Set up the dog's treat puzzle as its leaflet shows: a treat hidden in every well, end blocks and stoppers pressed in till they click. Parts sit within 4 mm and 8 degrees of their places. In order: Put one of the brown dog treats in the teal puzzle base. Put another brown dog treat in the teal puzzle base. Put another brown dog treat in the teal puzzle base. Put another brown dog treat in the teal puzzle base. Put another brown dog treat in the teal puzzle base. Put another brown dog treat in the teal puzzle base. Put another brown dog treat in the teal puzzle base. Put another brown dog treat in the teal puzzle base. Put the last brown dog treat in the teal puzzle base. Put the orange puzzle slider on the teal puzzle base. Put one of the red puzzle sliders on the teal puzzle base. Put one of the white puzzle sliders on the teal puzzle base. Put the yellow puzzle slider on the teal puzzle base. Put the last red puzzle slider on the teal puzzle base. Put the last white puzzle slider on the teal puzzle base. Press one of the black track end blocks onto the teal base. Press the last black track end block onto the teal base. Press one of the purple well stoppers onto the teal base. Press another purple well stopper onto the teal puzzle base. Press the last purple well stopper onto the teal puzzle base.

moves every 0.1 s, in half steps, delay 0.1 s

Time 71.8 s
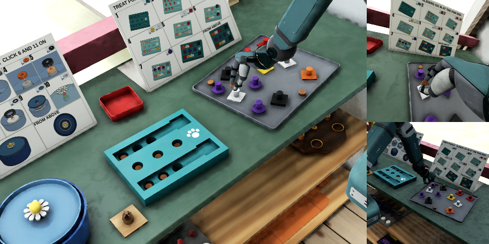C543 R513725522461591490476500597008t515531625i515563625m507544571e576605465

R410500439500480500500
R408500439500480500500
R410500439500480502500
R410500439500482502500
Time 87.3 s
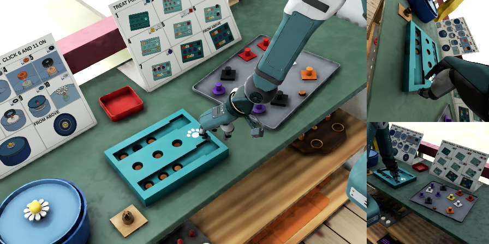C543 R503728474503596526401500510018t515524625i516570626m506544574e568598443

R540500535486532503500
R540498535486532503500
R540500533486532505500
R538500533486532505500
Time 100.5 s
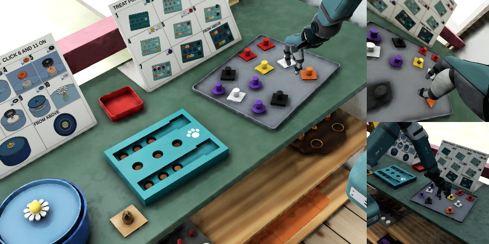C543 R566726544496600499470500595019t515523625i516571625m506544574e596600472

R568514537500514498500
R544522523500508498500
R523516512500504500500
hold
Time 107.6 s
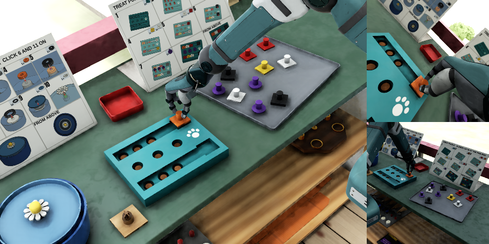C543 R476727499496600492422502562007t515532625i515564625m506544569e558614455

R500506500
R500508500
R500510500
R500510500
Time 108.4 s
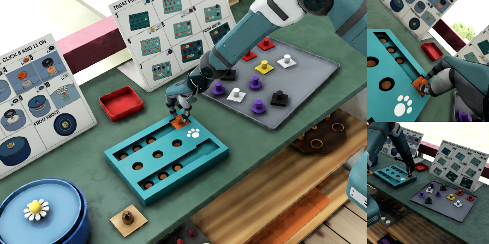C543 R476731499496600492421502562007t515532625i515564625m506544569e557616456

hold
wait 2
R488500493498500502500
R475500482496502502500
R460502471496502504500
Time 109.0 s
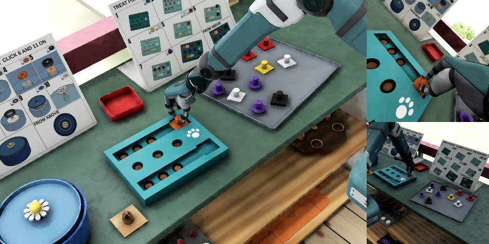C543 R475731498495599491422502562007t515532625i515564625m506544569e556616456

R448502464494500506500
R441500458494500506500
R437500455494500506500
R437502453494500506500
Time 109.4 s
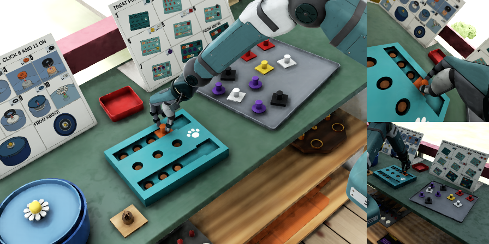C543 R463731489492599486422502562007t515532625i515564625m506544569e552620453

R437500453493500508500
R437502453494500506500
R435502453494500506500
R439500454494500506500
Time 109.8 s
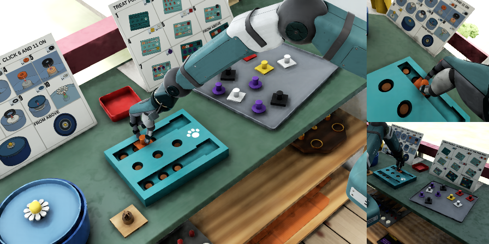C543 R449731479488598481422502562007t515532625i515564625m506544569e546626448

R445500458494500506500
R456502467496500506500
R472500478
R485500489498500502500t499505499m500500499
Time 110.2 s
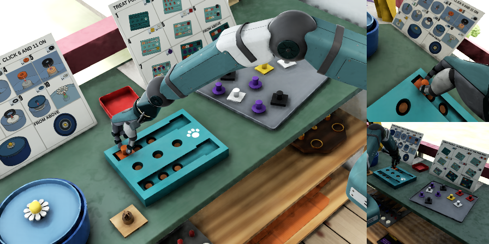C543 R438731471485596478422502562007t515532625i515564625m506544569e542633445

Rt500504499i501497499
Rt500501500i500499500m500499500
Rt501499500i500501500m500500501
Rt501497500i500503500
Rt500495500i500505500
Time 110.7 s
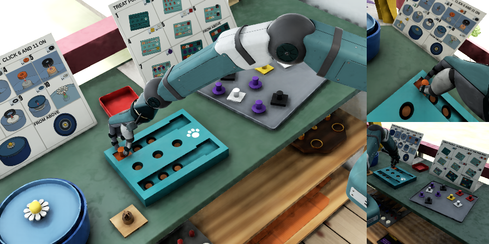C543 R437731470485596477422502562009t515530625i515565626m507544569e541634444

Rt500493500i500506500m500500502
Rt500495500i500502500
Rt501498500m500500502
Rm500500502
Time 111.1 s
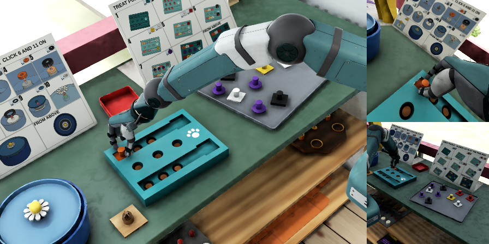C543 R437731470485596477422502562017t515524625i515569626m507544571e541634444

Rm500500502
Rm500500502
hold
Rm500500501
R502496502
R511482513500502500500
R524470528500506500500
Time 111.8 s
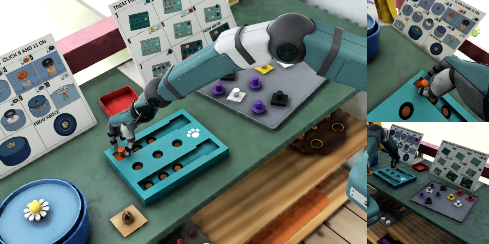C543 R437730471485596477422502562017t515524625i515569626m507544574e541634444

R545474547500510500500
R560488564500512500500
R567496575502510498500
R571498577506506494500t500498500i500501500
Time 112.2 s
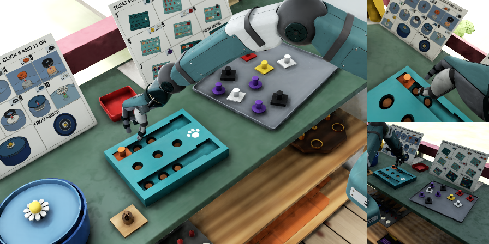C543 R447726482482596479427502568017t516524625i515569626m507544574e546626448

R571498579509502493500
R569500579509502491500
R569500577509500491500
R569500577511498489500
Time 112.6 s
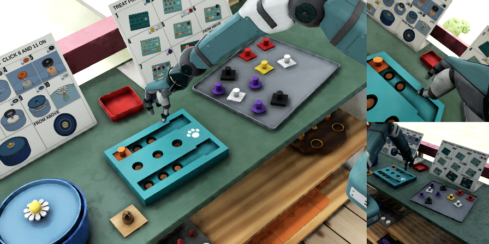C543 R464726502488598486428501570019t515523625i516570626m507544574e554620456

R569500579511496489500
R569500579511496489500
R569498579513494489500
R571498577513492489500
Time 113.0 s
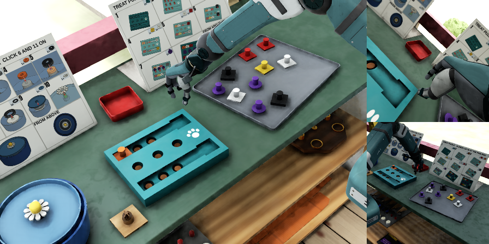C543 R478726517495600493427501568019t515522625i516570626m507544574e558618462

R571500577513492489500
R569500577513494489500
R569500577513494489500
R571500577513494489500
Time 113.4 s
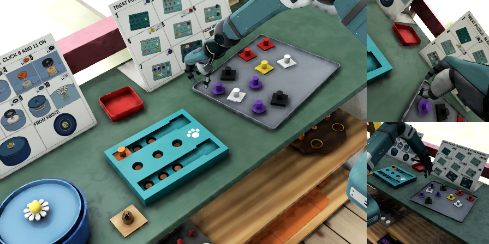C543 R493726534504600503423501564019t515522625i516570626m507544574e564617468

R571500579515494489500
R571500577515494491500
R571502577513496491500
R571500577511498491500
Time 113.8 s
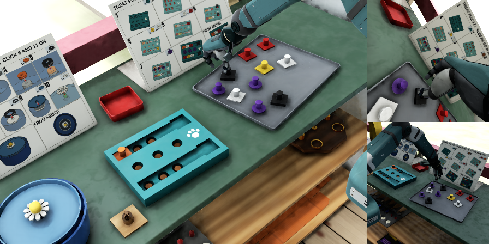C543 R508726551511598514420500561019t515522625i516570626m507544574e571618475

R571500579511500493500
R571500577511502493500
R571500577508504495500
R573500579508506495500
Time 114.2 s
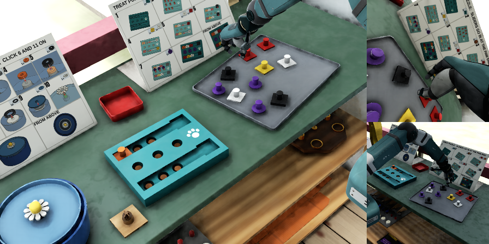C543 R525726570518596522421501562019t515522625i516570626m507544574e578622483

R573500579506508496500
R571500577502512498500
R569502575500514500500
R563506571502514500500
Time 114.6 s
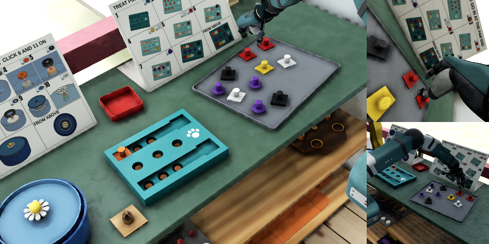C543 R539726585521595522426501567019t515522625i516570626m507544574e583627488

R548514552502510500500
R532520532
R517514515500502500500
hold
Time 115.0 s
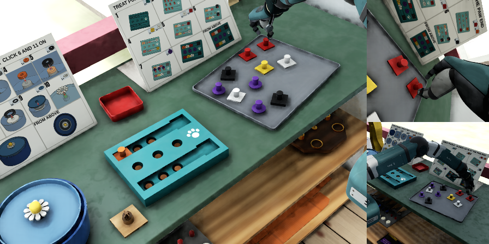C543 R548729595522595521430500572019t515522625i516570626m507544574e587634494

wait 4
R500500500
R500500500500500500500
hold
hold
R504514504
R508528507500502500500
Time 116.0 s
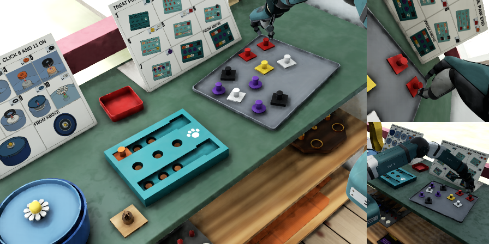C543 R548729595522595521430500572019t515522625i516570626m507544574e587635494

R508530507
R506522504
R502512502
hold
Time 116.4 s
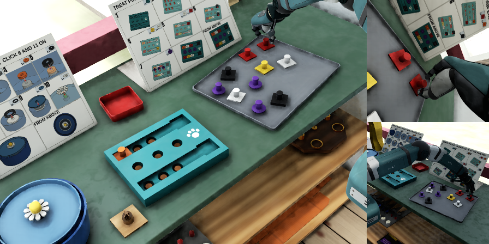C543 R549735596523595521431501572019t515522625i516570626m507544574e588640496

R500500500
Rt500507500i500495500
hold
Rt500507500i500495500
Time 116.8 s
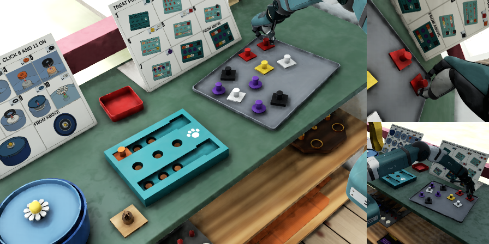C543 R549736596523595521431500572015t515526625i516568626m507544574e588640496

Rt500506500i500494500
Rt500506500i500495500
Rt500502499i500498499
Rt500505498i500495498m500500499
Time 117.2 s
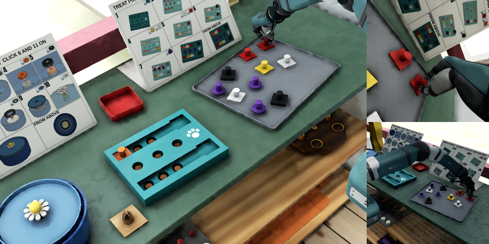C543 R549735596523595521431500572008t515531625i515564626m507544574e588640496

Rm500500497
Rt500506498
Rt500506499i501495499m500500497
hold
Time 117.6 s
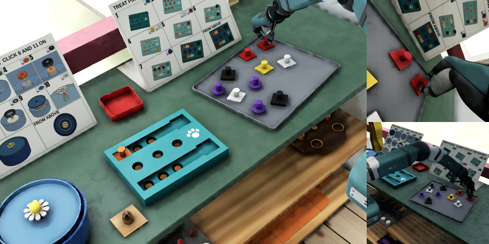C543 R549736596523595521431500572007t515531624i515563625m507544571e588640496

hold
R502498502495512508500m500500498
R502498504489522513500
R502500504487526517500
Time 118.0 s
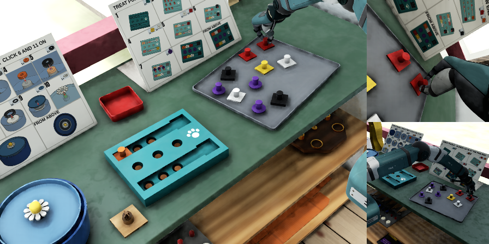C543 R550735597520596517436500576007t515532625i516563625m507544569e588640496

R502500504487528517500
R504500502489528517500
R504500502491528519500
R504500500491530519500
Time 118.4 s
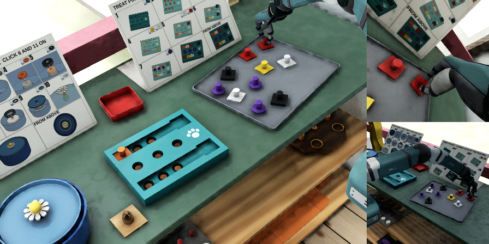C543 R550735597509599505453500588007t515532625i515563625m507544568e589642497

R504500500491530519500
R504500502493530520500
R506500502495530520500
R506500500497528520500
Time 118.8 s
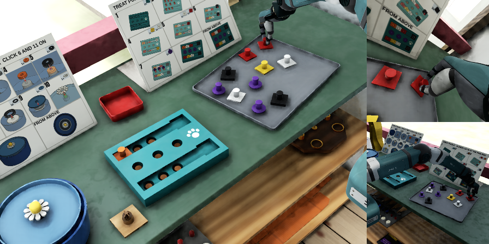C543 R550735597494600498475500597007t515532625i516563625m507544568e590642497

R504500498498528522500
R504500498498528522500
R504500500498526522500
R504502500499526520500
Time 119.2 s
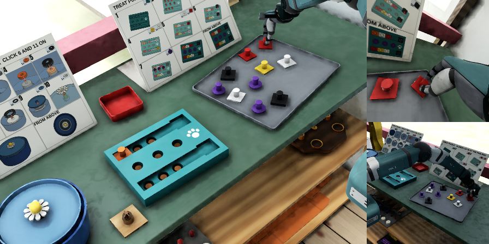C543 R550735597478597499496500600007t515532625i516563625m507544568e591640497

R504502498501524520500
R504502498503522520500
R504496498503520520500
R500476498
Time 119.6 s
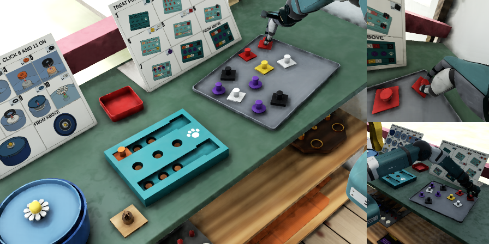C543 R550735597463593505514500599006t515532625i516563625m507544568e592638497

R497454492500500500500t502505499
R486444469498490494500
R474444444499482490500
R463464423499478488500
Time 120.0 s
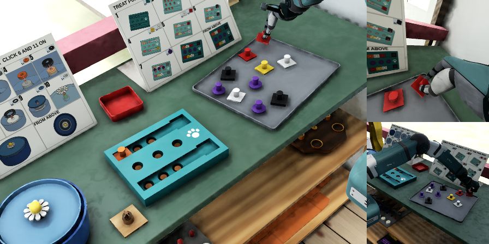C543 R548726592463593505512500599007t516532625i516563625m507544568e592630493

R456484411499474486500
R453496406499472486500
R453500406499472486500
R453500404501472488500
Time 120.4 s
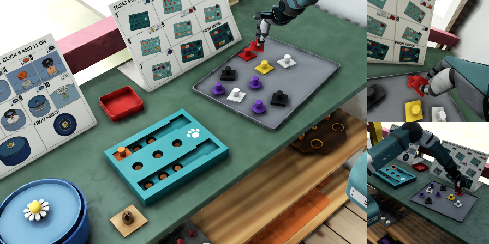C543 R540722573472596499493499600007t516532625i516563625m507544568e589617485

R453500404501474490500
R453500404498480494500
R453500404498482498500
R453500404500484500500
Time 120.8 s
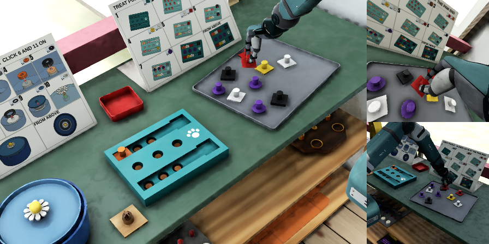C543 R531722552478597495476500597007t516532625i516563625m507544568e584609476

R455500403498484500500
R455500403498484500500
R455500405500482500500
R455500405500482500500
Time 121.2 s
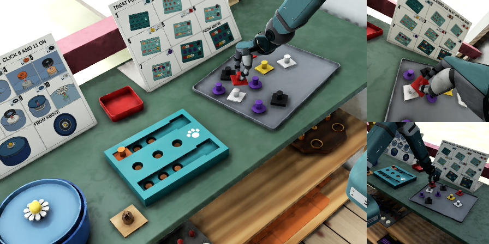C543 R522722531479597492464499593007t516532625i516563625m507544568e581603468

R455500403498482500500
R453500404498480500500
R453502404498480500500
R453500402500480500500
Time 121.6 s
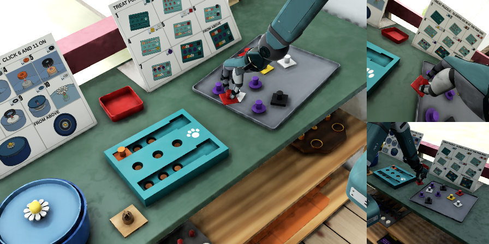C543 R513722511480597489450500587007t516532625i516563625m507544568e577600460

R455498403500480500500t499505498
R455500403498480500500
R455500403498478500500
R457502407500478500500
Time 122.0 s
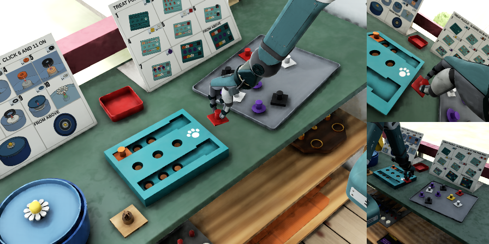C543 R502722487483597486436500576007t515532624i516563625m507544568e572598449

R460506415500480500500
R471516436498486500500
R483520459498492502500
R491512479
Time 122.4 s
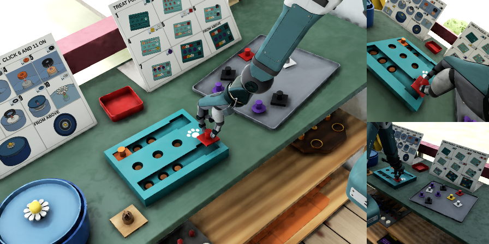C543 R496725475485598484428500569007t515532624i516563625m507544568e568598445

R497504492
hold
hold
hold
Rt501505499
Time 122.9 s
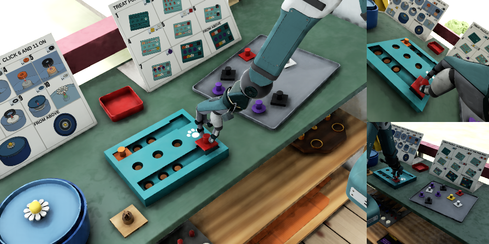C543 R496726473484597483427500569007t515532624i516563625m507544568e567599445

hold
hold
hold
R502502502496502496500
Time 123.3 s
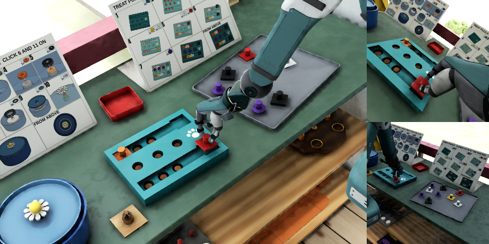C543 R496726473484597483427500569007t515532624i516563625m507544568e567599445

R504504504494504494500
R504506504
R502506502
R500506500
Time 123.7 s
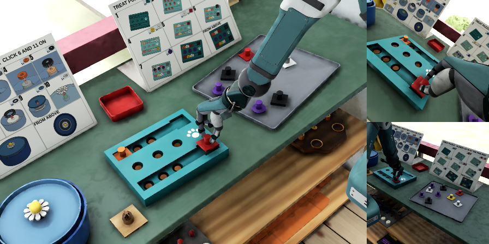C543 R496727473487597481429504570007t515532624i516563625m507544568e567600445

R500506500
R500508500
R500512500
R500512500
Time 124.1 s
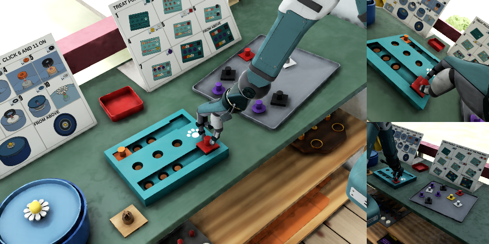C543 R496729473487597481429504570007t515532624i516563625m507544568e566601445

R498512500
R498510498
R500510498
R500506500
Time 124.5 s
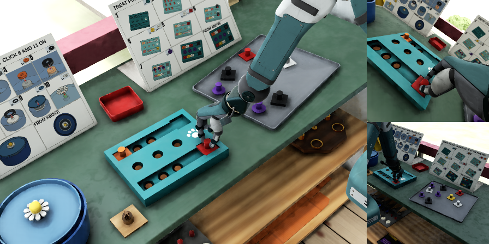C543 R496731473486597481429504570007t515532624i516563625m507544568e564602446

hold
hold
hold
hold
R489500491498500502500
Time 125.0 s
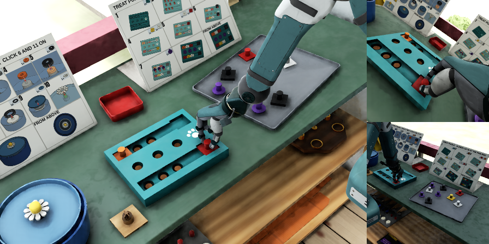C543 R496732473486597481429504570006t515532624i516563625m507544568e563603446

R475500482496500504500
R460502471494500506500
R449500462493500508500
R441500458491500507500
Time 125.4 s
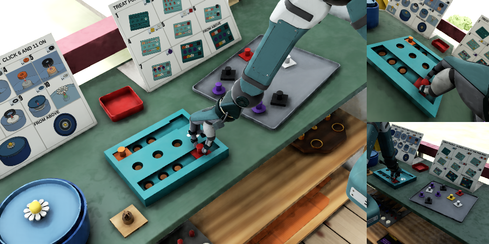C543 R489732468484596478429504570006t515532624i516562625m507544568e561604445

R437502455491500507500
R435500453491500509500
R437500453491502509500
R437500453491502509500
